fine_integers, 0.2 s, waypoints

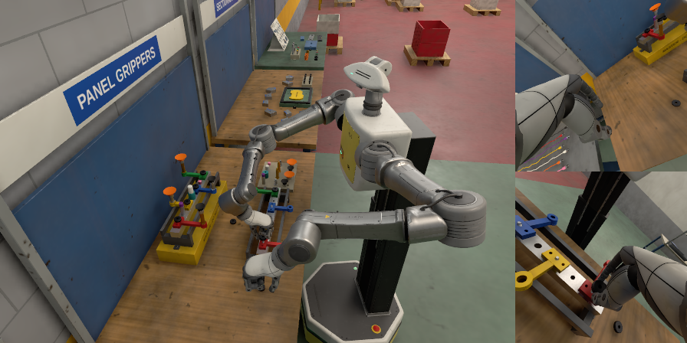R 483 175 128, 0 1 -100, -100 5 0, 13, tips 15 30 134, 17 70 136, 7 48 68, -11 46 60. L 502 552 332, 0 0 -100, -98 20 0, 26, tips 14 -21 134, 16 -80 136, 7 -47 80, -11 -44 71. Base. Camera 499 1125 1134, -1 -81 -58, -100 5 -5
48265,17450,12793,-21591,22703,63,1278,1524,3016,13378,1722,6992,13570,708,4836,6771,-1083,4617,6027,50250,55219,33221,19854,-24343,-12,2619,1376,-2118,13387,1638,-8038,13557,685,-4677,7975,-1085,-4366,7136,0,0,0

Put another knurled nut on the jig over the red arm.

48241,17402,12589,-21641,22756,233,0,1417,4678,12888,1928,5347,13090,702,4770,6817,-1080,4562,6051,50256,55187,33232,19857,-24348,-25,2629,1358,-2084,13436,1577,-8008,13561,682,-4663,7981,-1089,-4386,7100,23,-3,2
